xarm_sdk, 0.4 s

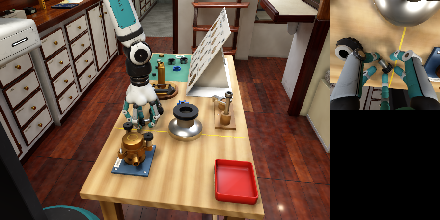R 439 265 18, 0 0 -100, -66 -75 0, 50, tips 0 -34 147, 31 -10 147, 19 26 147, -19 26 147, -30 -10 147. Base. Camera 685 -391 529, -20 80 -56, 97 23 -2
arm.set_servo_cartesian([439.0, 265.2, 18.5, 180.0, 0.0, -41.2])
arm.set_gripper_position(269)
arm.move_thumb(0.0, -34.2, 146.6)
arm.move_index(30.8, -9.9, 146.5)
arm.move_middle(18.9, 26.3, 146.5)
arm.move_ring(-18.8, 26.4, 146.9)
arm.move_little(-29.8, -9.6, 146.9)
base.move(0.0, 0.0, 0.0)

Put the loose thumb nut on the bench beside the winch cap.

arm.set_servo_cartesian([438.9, 265.3, 21.5, 180.0, 0.0, -41.2])
arm.set_gripper_position(264)
arm.move_thumb(0.0, -32.7, 146.6)
arm.move_index(31.3, -10.0, 146.5)
arm.move_middle(19.1, 26.8, 146.5)
arm.move_ring(-19.0, 26.5, 146.8)
arm.move_little(-30.3, -9.6, 147.0)
base.move(-0.2, 0.0, 0.0)
